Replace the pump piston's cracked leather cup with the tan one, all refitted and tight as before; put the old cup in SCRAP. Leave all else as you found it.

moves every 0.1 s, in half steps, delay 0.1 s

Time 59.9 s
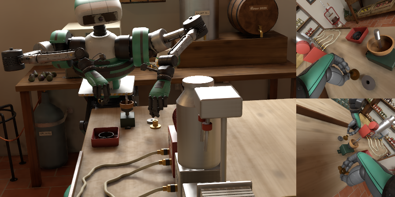C517 R443642714500600500570500428012t516530624i524558626m507556625r490543556l478542551e342598748 L500644675500600500540500592004t516463623i524441625m506448625r491460563l479461557e550573768

Li500505500
Lt500502501i500499500m500493501
L496500501t500508501i500492500m500486501
L491500504t500512500i500487500m500483500
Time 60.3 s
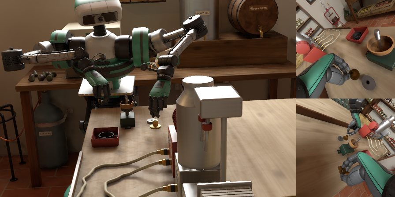C517 R443642715500600500570500428012t516530624i524558626m507556625r490543556l478542551e342598748 L500644675500600500540500592005t515464624i524443625m506445625r490460566l479461559e550573768

L491498504
L496498501i500495500
L500508500
L502518500
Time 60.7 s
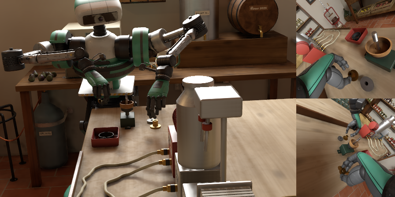C517 R443642715500600500570500428012t516530624i524558626m507556625r490543556l478542551e342598748 L499644675500600500540500592028t515474624i524431625m506431625r490460566l479461559e550572767

L500528500
L500532500
L500524500
L500514500
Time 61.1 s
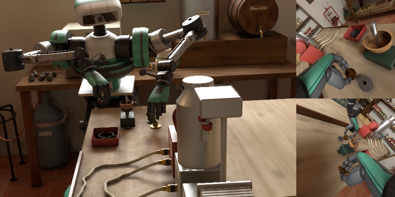C517 R443642714500600500570500428012t516530624i524558626m507556625r490543556l478542551e342598748 L499650675500600500540500592029t515475624i524431625m506431625r490460566l479461559e550573766

hold
hold
Lt500499500i500502500m500501500
Lt500496500i500505500m500505500
L500500502i500505500
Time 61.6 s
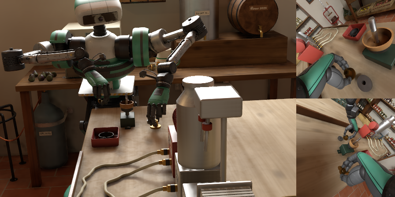C517 R443642715500600500570500428012t516530624i524558626m507556625r490543556l478542551e342598748 L499652675500600500540500592028t515475624i524431625m506431625r490460566l479461559e549574765

Lt500496500i500505500m500505500
Lt500497500i500505500m500505500
Lt500497500i500505500m500505500
Lt500502500m500505500
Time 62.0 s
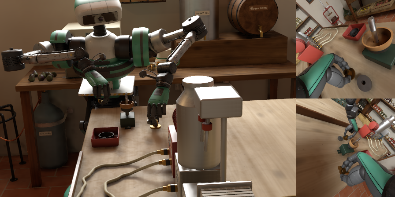C517 R443642715500600500570500428012t516530624i524558626m507556625r490543556l478542551e342598748 L499652675500600500540500592018t515471624i524438626m506438625r490460566l479461559e549574765

Lt500497499m500501499
L500500500t501488497i499505498m500503498r500500498l500500498
Lt502479494i498508497m499506497r500500497
Lt502478493i498509496m499508496l501500497
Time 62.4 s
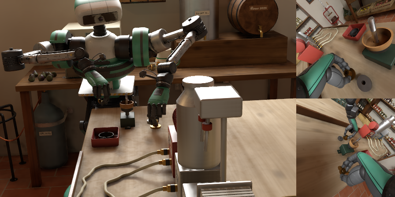C517 R443642715500600500570500428012t516530624i524558626m507556625r490543556l478542551e342598748 L499652675500600500540500592015t515470624i524440626m506440625r490460565l479461559e549574765

Li498511496m499510496r500500497
Li498512496r500500497l501499498
Lt503480493l501499498
Lr500500497l500500498
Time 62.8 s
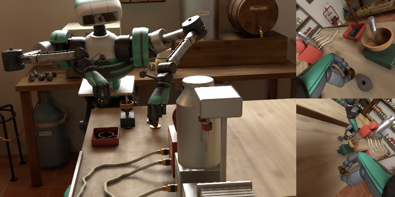C517 R443642714500600500570500428012t516530624i524558626m507556625r490543556l478542551e342598748 L499652675500600500540500592013t515468624i524440625m505441625r491460561l479460556e549574765

Lm500508496l500500498
L500494500r499499497l500500498
L500488500
L500480500l500499498
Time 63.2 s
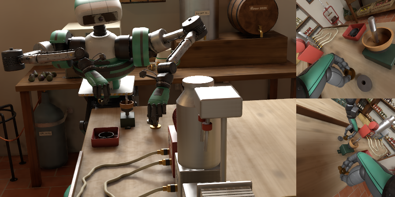C517 R443642714500600500570500428012t516530624i524558626m507556625r490543556l478542551e342598748 L499652675500600500540500592013t515468624i524440626m505441625r490460558l479460553e549574765

L500476502
L500464502t502480493r500499499l500499499
L500454500
L500448500
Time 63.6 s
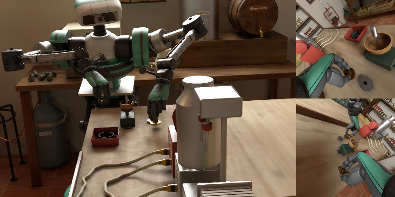C517 R443642714500600500570500428012t516530624i524558626m507556625r490543556l478542551e342598748 L499647675500600500540500592013t515468624i524440626m505441625r490459557l478459551e550573767

L498448502r500498499
L488440506
L479432510
L461424518
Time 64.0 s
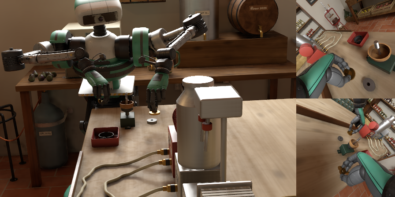C517 R443642714500600500570500428012t516530624i524558626m507556625r490543556l478542551e342598748 L498635675500600499540501592013t515468624i524440626m505441625r490457556l478459551e550570769

L445418526
L431422532
L427428535
L427452535
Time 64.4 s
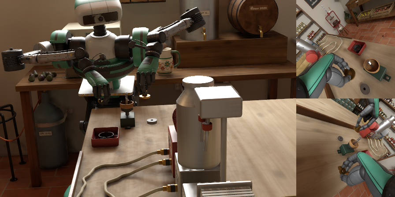C517 R443642714500600500570500428012t516530624i524558626m507556625r490543556l478542551e342598748 L487619680500600499540501592013t515468624i524440626m505441625r490457556l478459551e547563771

L431478534502502500500
L447502527
L463514518t501480493m501508497
L482514508
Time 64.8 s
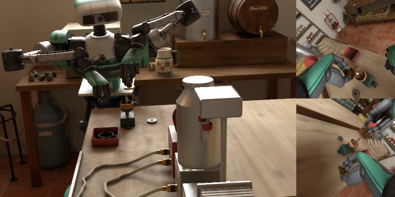C517 R443642715500600500570500428012t516530624i524558626m507556625r490543556l478542551e342598748 L473613687500600500541500591013t515468624i524440626m505441625r490457556l478459551e542556771

hold
Rt500508498
L500498502
hold
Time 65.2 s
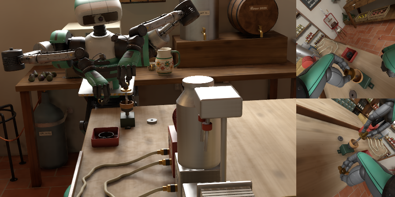C517 R443642714500600500570500428012t515530624i524558626m507556625r490543556l478542551e342598748 L471615688500600500541500591013t515468624i524440626m507441625r490457556l478459551e541556770

hold
L500502500
L500506500
L500508500
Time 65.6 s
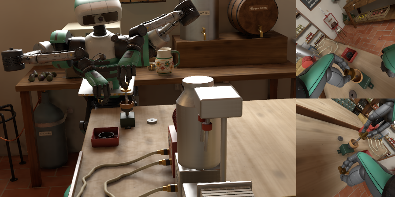C517 R443642714500600500570500428012t514530624i524558626m507556625r490543556l478542551e342598748 L470615688500600500541500591013t515468624i524440626m507440625r490457556l478459551e541556770

Rt503508498 L500506500
L500508500
L500512502
hold
